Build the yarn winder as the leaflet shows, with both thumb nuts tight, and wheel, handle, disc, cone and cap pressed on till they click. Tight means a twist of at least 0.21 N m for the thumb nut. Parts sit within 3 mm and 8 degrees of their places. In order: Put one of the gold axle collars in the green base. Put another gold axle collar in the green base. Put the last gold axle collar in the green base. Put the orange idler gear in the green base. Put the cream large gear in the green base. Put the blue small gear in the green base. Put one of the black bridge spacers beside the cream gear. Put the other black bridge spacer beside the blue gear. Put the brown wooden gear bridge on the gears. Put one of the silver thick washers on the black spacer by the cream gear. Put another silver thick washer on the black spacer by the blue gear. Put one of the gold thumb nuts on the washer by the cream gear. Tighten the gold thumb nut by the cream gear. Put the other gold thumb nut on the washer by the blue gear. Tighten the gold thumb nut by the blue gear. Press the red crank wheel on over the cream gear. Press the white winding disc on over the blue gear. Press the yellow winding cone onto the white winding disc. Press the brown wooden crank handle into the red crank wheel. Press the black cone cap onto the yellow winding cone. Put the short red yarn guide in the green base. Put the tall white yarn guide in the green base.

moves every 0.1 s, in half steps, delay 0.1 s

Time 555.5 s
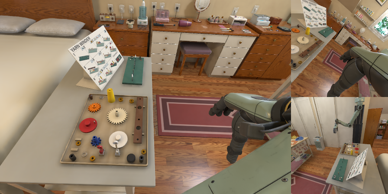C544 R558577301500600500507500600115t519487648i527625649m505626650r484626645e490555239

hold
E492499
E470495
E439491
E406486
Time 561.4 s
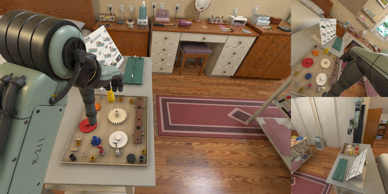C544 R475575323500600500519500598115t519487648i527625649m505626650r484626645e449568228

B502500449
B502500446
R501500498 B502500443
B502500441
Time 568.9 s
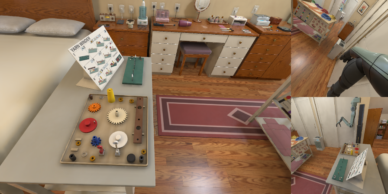C544 R583575180500600500600500493115t519487648i527625649m505626650r484626645e484568195

B544501521
B549501522
B554501524
B558501526
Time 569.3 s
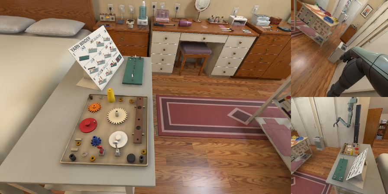C544 R604575187500600500600500499115t519487648i527625649m505626650r484626645e503568194

R502502502 B560501528
B561502529
B562502529
B562502527
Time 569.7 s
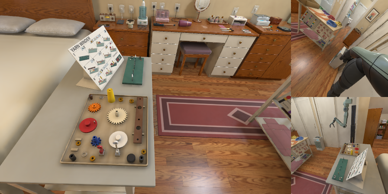C544 R632575197500600500600500508115t519487648i527625649m505626650r484626645e529568195

B560502527
B557501526
B553501523
B549501523
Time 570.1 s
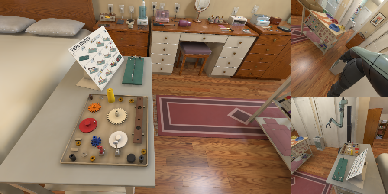C544 R658576208500600500599500516115t519487648i527625649m505626650r484626645e556568199

B544501521
R498498500 B539501518
B533501514
R498498498 B525501511
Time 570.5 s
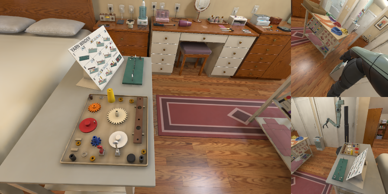C544 R676575219500600500597500523115t519487648i527625649m505626650r484626645e576568203

B517500507
B510500504
hold
B502500504
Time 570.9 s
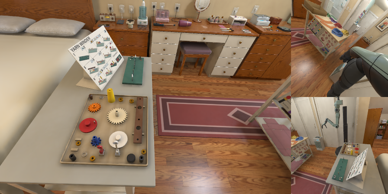C544 R682575222500600500597500524115t519487648i527625649m505626650r484626645e584568205

B503500507
B506500511
B508500514
B511500518
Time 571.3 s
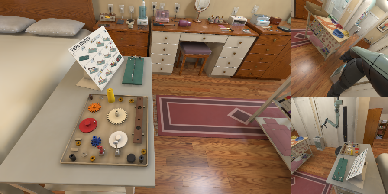C544 R683575225500600500596500527115t519487648i527625649m505626650r484626645e586568206

B513501521
R500500502 B515501524
B517501527
B520501530
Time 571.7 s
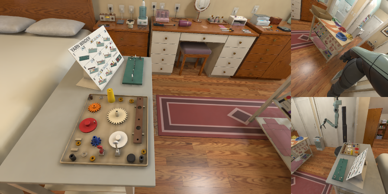C544 R687575236500600500594500533115t519487648i527625649m505626650r484626645e591568209

B522501533
B523501536
B525501539
B527501543
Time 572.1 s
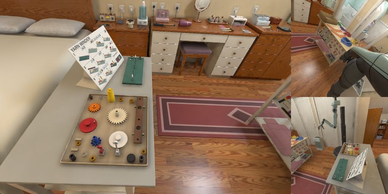C544 R692575253500600500590500544115t519487648i527625649m505626650r484626645e599568215

B529501545
B530502548
B532502552
R499500502 B534502553
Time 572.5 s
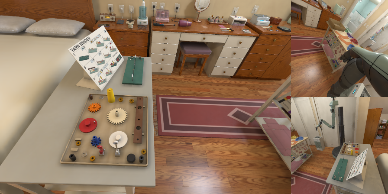C544 R695575276500600500582500557115t519487648i527625649m505626650r484626645e609568224

B535502555
B536502558
B537502560
B539503562
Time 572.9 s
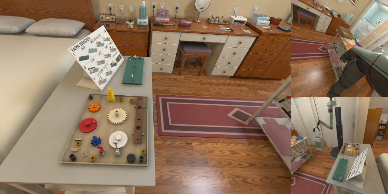C544 R695575304500600500571500570115t519487648i527625649m505626650r484626645e619568238

R499500502 B540503563
B540503563
B541503565
B542503567
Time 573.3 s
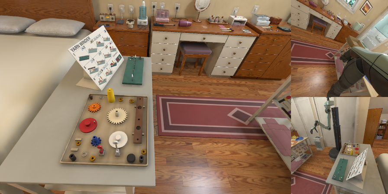C544 R689575335500600500556500583115t519487648i527625649m505626650r484626645e628568255

B543503567
B543503569
B543503569
B544503570
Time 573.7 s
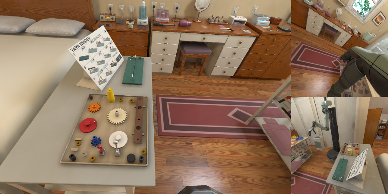C544 R676575366500600500537500593115t519487648i527625649m505626650r484626645e633568274

B544504570
B543504570
B543503568
B543503567
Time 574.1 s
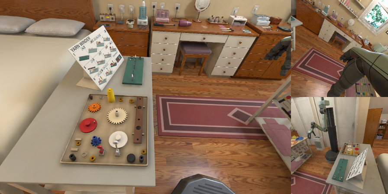C544 R655575394500600500515500599115t519487648i527625649m505626650r484626645e634568296

B543503568
B543503566
B542503565
B541503565
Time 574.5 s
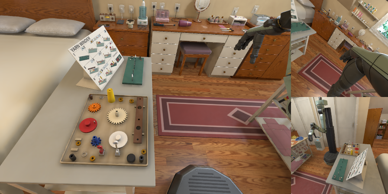C544 R630575417500600500494500600115t519487648i527625649m505626650r484626645e630568316

B540503563
B539503561
B538503558
B537503556
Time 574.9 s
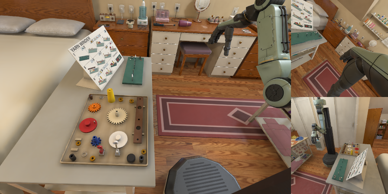C544 R601575433500600500473500596115t519487648i527625649m505626650r484626645e622568334

B536502554
B534502551
B533502550
B532502547
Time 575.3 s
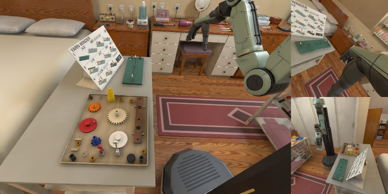C544 R575575442500600500456500590115t519487648i527625649m505626650r484626645e613568348

B530502544
B528501541
B526501537
B524501536
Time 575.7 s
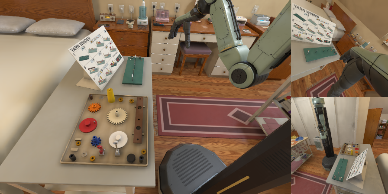C544 R552575445500600500444500583115t519487648i527625649m505626650r484626645e603568359

B523501534
R502500501 B521501530
B519501527
B516501524
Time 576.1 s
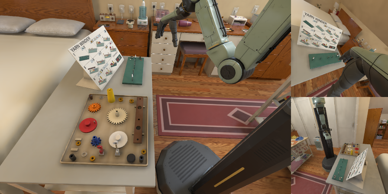C544 R534575446500600500435500576115t519487648i527625649m505626650r484626645e594568366

R501498498 B514501521
B512500519
B510500516
R502500501 B508500513
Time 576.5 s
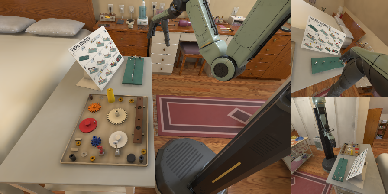C544 R524575446500600500430500571115t519487648i527625649m505626650r484626645e588568370

B506500511
B504500507
hold
hold
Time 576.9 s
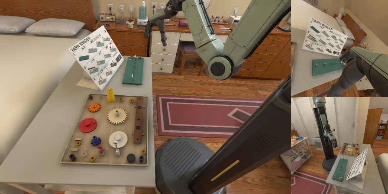C544 R520575446500600500428500570115t519487648i527625649m505626650r484626645e586568372

hold
B500500500 E494502
E473506
E443513
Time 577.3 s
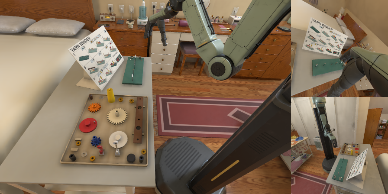C544 R520575446500600500428500570115t519487648i527625649m505626650r484626645e586568372

E410521
E382527
E362531
E353533
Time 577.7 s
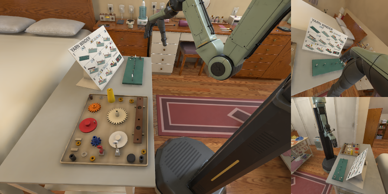C544 R520575446500600500428500570115t519487648i527625649m505626650r484626645e586568372

E355533
E367530
E390525
E422518
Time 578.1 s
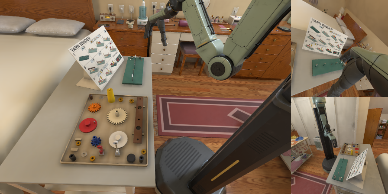C544 R520575446500600500428500570115t519487648i527625649m505626650r484626645e586568372

E456510
hold
hold
hold
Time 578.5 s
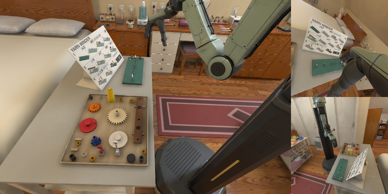C544 R520575446500600500428500570115t519487648i527625649m505626650r484626645e586568372

hold
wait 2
B502500498
B509500490
B520500475
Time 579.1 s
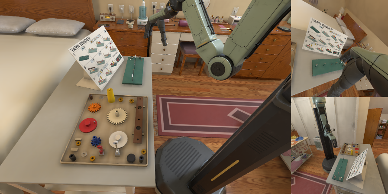C544 R520575446500600500429500570115t519487648i527625649m505626650r484626645e585568372

B530499460
R497504510 B538498448
B542498445
B542498446
